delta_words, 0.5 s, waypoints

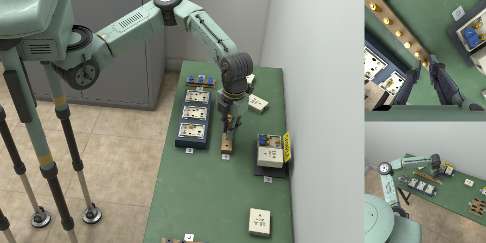R 150 930 923, -1 100 0, 67 1 -74, 19. Base. Camera 993, 0 70 72, 100 -1 0

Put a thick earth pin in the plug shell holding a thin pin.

R left 1 down 2 tipaway 0 close 10 B500500500
